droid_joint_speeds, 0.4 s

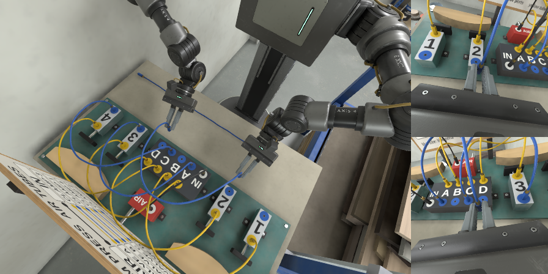R joints 98 23 -121 112 -36 -58 -30, 638 -112 117, 84 17 -52, 20 -98 0, 12. L joints 101 28 -125 117 -44 -61 -18, 626 189 116, 84 -5 -54, -6 -100 0, 12. Torso joints 740. Base. Camera 865 160 768, -37 -20 -91, -59 80 7

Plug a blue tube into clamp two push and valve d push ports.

[-0.04, 0.00, -0.04, -0.02, 0.10, -0.03, -0.07, 1.00, -0.04, 0.00, -0.04, -0.02, 0.11, -0.04, -0.08, 1.00, 0.000, 0.000, 0.000, 0.000]
